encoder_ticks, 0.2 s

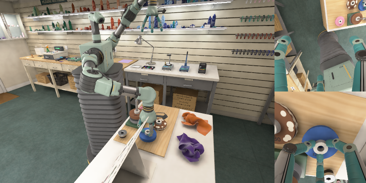R joints 85 74 -104 91 -116 83 -57, 432 -510 46, 0 0 -100, -63 -78 0, 29, tips 0 -21 146, 20 12 146, -21 11 146. L joints 141 -5 -109 45 -94 143 -96, 453 -32 557, 0 0 -100, 0 -100 0, 142, tips 0 82 147, 71 -41 147, -71 -41 147. Torso joints 474. Base. Camera 439 -1125 604, -9 89 -44, 100 8 -3
3011,2886,860,3085,727,2997,1402,29,0,-21,146,20,12,146,-21,11,146,3654,1991,802,2562,977,3681,960,142,0,82,147,71,-41,147,-71,-41,147,474,0,0,2048

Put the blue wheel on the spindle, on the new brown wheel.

3067,2903,869,3112,707,3077,1376,14,0,0,135,-7,-4,129,6,-3,129,3655,1994,804,2565,978,3679,963,142,0,82,147,71,-41,147,-71,-41,147,474,0,0,2048
